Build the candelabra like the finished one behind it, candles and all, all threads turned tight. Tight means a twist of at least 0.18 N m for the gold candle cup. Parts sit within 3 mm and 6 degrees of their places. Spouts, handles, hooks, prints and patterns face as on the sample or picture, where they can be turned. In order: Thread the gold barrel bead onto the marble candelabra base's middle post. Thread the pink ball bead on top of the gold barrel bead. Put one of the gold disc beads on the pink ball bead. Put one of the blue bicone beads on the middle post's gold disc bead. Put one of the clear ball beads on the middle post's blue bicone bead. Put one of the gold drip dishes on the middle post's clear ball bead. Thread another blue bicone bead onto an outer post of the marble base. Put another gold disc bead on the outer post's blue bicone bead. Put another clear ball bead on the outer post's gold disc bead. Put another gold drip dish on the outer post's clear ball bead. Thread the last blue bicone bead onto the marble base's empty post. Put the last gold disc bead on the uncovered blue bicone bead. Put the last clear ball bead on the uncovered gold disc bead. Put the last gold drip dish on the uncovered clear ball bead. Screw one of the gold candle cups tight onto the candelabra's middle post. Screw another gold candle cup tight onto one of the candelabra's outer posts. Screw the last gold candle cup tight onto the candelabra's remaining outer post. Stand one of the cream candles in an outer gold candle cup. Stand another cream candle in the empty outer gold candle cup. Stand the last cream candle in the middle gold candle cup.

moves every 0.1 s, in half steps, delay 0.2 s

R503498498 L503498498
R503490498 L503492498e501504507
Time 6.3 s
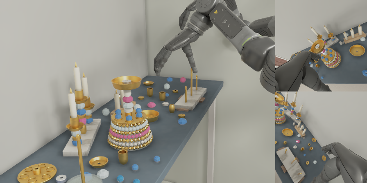C519 R558549614500600500400500504096t515488623i521606624m504606625r487607622l472604602e619562642 L522568499500600500600500496096t515512623i521394624m504394625r487393622l472396602e579553434

R503476498e508474504 L503476498e502504516
R503458498e513452507 L502458499501500502500e504494522
R503448498e512442506 L503448498e505484526
R503442498e508442504 L503444498e504478528
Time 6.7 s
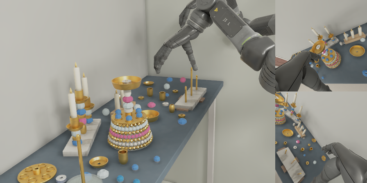C519 R558546614500600500400500504096t515488623i521606624m504606625r487607622l472604602e620560642 L523564499500600500600500496096t515512623i521394624m504394625r487393622l472396602e579554435

R500448497e507446502 L500450497e504478528
R500454497e510450503 L500456497e504480525
R500468497e514458505 L502470499e507486522
R502482499e515474506 L502484499500500500500e506500521
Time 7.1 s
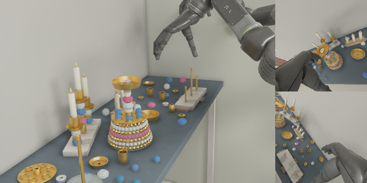C519 R558535614500600500400500504096t515488623i521606624m504606625r487607622l472604602e621548643 L523554499500600500600500496096t515512623i521394624m504394625r487393622l472396602e580549441

Le504508512
hold
hold
hold
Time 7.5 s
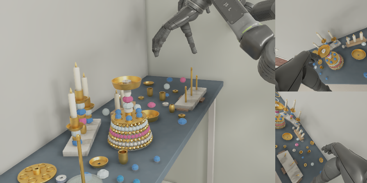C519 R557532613501600500400501504096t515488623i521606624m504606625r487607622l472604602e624542644 L522552498500600501600500496096t515512623i521394624m504394625r487393622l472396602e582549444

hold
Ri499500500m500495500r500499500
Ri497500500m500471496r500482501l500495503
Ri495500500m501447477r501452490l503467506
Rm502448460r502438461l507440489
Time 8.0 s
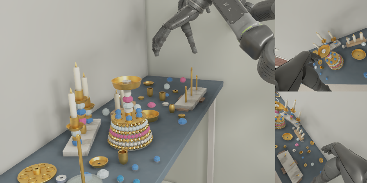C519 R557532613500600500400500504096t515488623i520606624m504602625r487605622l472604602e624542644 L522551498500600501600500496096t515512623i521394624m504394625r487393622l472396602e581549444

Ri497500500m502470456r502458450l507444460
Rr501484463l502472455
Rm500499489r501498481l501495473
Rm500500497l500502490
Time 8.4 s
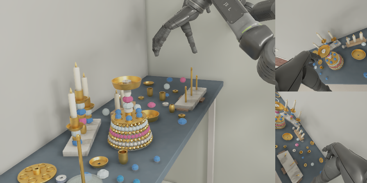C519 R557532613500600500400500504072t515488623i516605624m506544581r489541578l479538579e624542644 L522551498500600501600500496096t515512623i521394624m504394625r487393622l472396602e581549444

R510500510t500502501i500494502r500500495l501501495 L508494504t500498501i500502501m500502500r500502500l500501501
R512512493498500501500t500507501i500488501e509496505 L517494487t500493501i500507501m500508500r500508500l500505503
R514528472494500502500t500512501i500486501e524492514 L530494464503500500500t500489501i500511501m500512500r500512500l500508504
R508496507498500501500t500514501i500489500 L505494514498500501500t500487500i500513500m500512500r500512500l500508504
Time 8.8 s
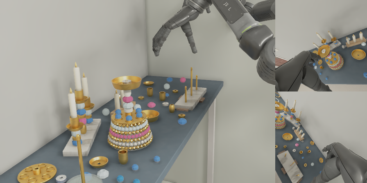C519 R557532612500600500400500503069t515489623i515602625m506544575r490540566l479539560e624542644 L522551498500600501600500496096t515511624i521396625m504395625r488395622l472396603e581549444

R508498507i500490500 Lt500488500i500511500m500512500r500512500l501508504
Ri500489500 Lt500488500i500511500m500512500r500512500l501508503
Rt500503498i500496500 Lt500493500i500511500m500512500r500512500l500509502
Rt500508499i500496500 L503496508500500500500t500494500i500504500m500505500r500505500l500507501
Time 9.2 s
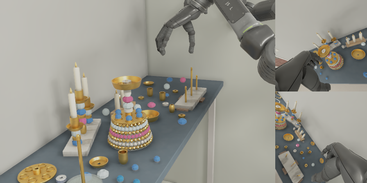C519 R558532612500600499400500503045t515504626i515585626m506544575r490540566l479540560e624542644 L523551498500600500600500496069t515495624i521412625m504411625r488411622l472407608e581549444

R506500508t500506500i500499500 Lt500496500i500504500m500505500r500504500l500505500
Rt500502500i500493499m500499498r500500499l500500499e484508489 Lt500496500l500504500
Rt500502500m500500497r500500497l500500498e482514486 Lt500499500i500501500m500501500l500503500
Rm500500497l500500497e481516485 Lt500496500i500503500m500501500r500501500l500502500
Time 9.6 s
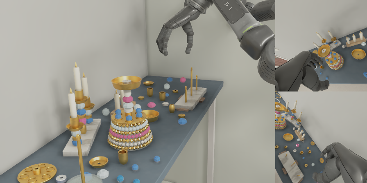C519 R558532612500600499400500503037t515510624i515580626m506544575r490540566l479540560e624542644 L523551498500600500600500496052t515487624i521420626m504420625r488420622l473416609e581549444

Rt500503500m500500497r500500497 Lt500496500m500501500
R498498501t500503500m500500497r500501498l500500498e482506486 Li500503500m500502500
Rt500503500r500501498 Lt500497500
Rm500500498l501500499 Lt500497500
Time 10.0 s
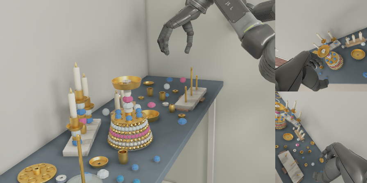C519 R559532613500600499400500504032t515512624i515575625m506544571r490540562l478540557e623543643 L523551499500600500600500496046t515483624i521423626m504422625r488421622l473419609e581549444

Ri500504501m500500505r500500502l500500502 Lt500502500i500498500m500499500 B500500499
B505504495
Rl500500503 B513511488
Rr500500502 B523518480
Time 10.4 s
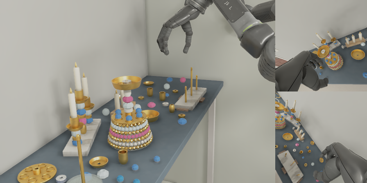C519 R558532613500600499400500504030t515515624i515577625m506544572r490540562l478540557e621545642 L523551500500600500600500496045t515482624i521423626m504423625r488421622l473419609e581549444

Rr500500502 B532525472
Rr500500502 B540530465
Rl501499501 B547536458
B551538454
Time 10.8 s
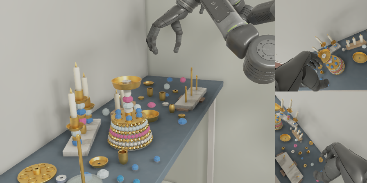C519 R555532612500600499400500510031t515515624i515578626m506544574r490540565l478540559e619544637 L512550501500600500599500489047t515484624i521422626m504422625r488421622l473419609e569549442

B554540452
B555540451
B554540452
B551538454
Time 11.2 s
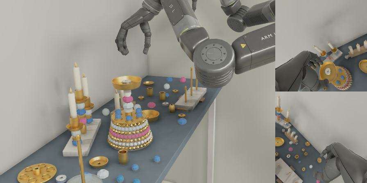C519 R545532611500600499403500523031t515515624i515578626m506544574r490540566l479539560e613545628 L488551507500600500597500476047t515484624i521422626m504422625r488421622l473419609e538549441

B546535458
B541531463
B534526470
B525519477
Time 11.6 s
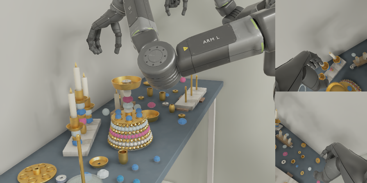C519 R535532611500600499407500536031t515515624i515578626m506544574r490540566l479539560e606545619 L465551515500600500593500464047t515484624i521422626m504422625r488421622l473419609e507549444

B515512486
hold
hold
hold
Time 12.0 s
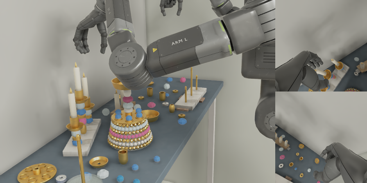C519 R531532612500600499409500541031t515515624i515578626m506544574r490540566l479539560e602544615 L456551520500600500591500458047t515484624i521422626m504422625r488421622l473419609e490549447

hold
hold
hold
hold
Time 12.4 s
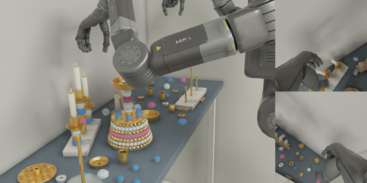C519 R533532612500600499409500541031t515515624i515578626m506544574r490540566l479539560e602544615 L457550521500600500591500458047t515484624i521422626m504422625r488421622l473419609e490549447

hold
R505496496
hold
Lr500501500l500501500
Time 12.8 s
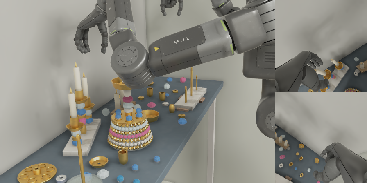C519 R532532612500600499409500541031t515515624i515578626m506544574r490540566l479539560e601544615 L456551520500600500591500458047t515484624i521422626m504422625r488421622l473419609e490549447

R499512488498498501500e517502502 L501498482
R497534477497496502500e544502504 L504496456502500499500
R498560461492494503500e571502506 L509496427504500499500e496506430
R497582447491494505500e574512501 L512494405506500498500e494490391
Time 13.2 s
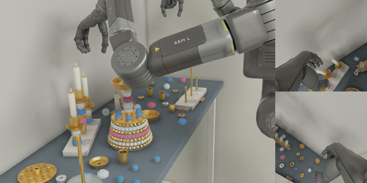C519 R532534611499600498408500540031t515515624i515578626m506544574r490540566l479539560e602545615 L457551518500600500591500458047t515484624i521422626m504422625r488422622l473420609e490549446

R496594440488492504500e559530492 L514496391508500497500e499484374
R494598436488492504500 L515494385508500497500e511480367
R492598441488492504500 L517494388506500495500e523488379
R492600441486492505500 L518490390506500495500e533496386
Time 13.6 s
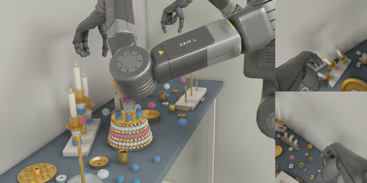C519 R531552600497600491406500535031t515515624i515578626m506544574r490540566l479539560e616547615 L459550499501600505591501458047t515484624i521422626m504422625r488422622l473420609e489548426

R493598442486492505500 L520492391506500495500e542498391
R494598444488492504500 L518494390505500496500
R495600441488490504500 L520494388505500496500
R493600442488490504500 L520496388505500496500
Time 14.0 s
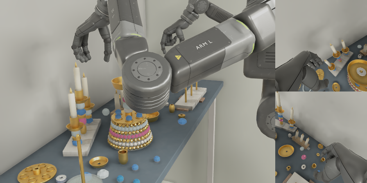C519 R529573588495598482405500530031t515515624i515578626m506544574r490540566l479539560e623557611 L463549477504599509591500458047t515484624i521422626m504422625r488422622l473420609e496547402

R493592445488490504500 L518498395503500498500
R493582452488490504500 L516498407503500498500
R495574458490490503500 L515496418503500498500
R496560468491492502500 L513496435
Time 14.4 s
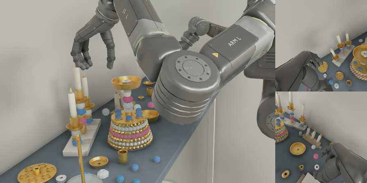C519 R527593576494596473403500523031t515515624i515578626m506544574r490540566l479539560e627567605 L467549454505599513591500458047t515484624i521422626m504422625r488422622l473420609e511542378

R496542475496494501500 L510494454502502499500e598328444
R498536481496496501500 L508494461e588338473
R498534484496496501500 L504494459503498500500e573390489
R497534482496496501500 L504496456e558440493
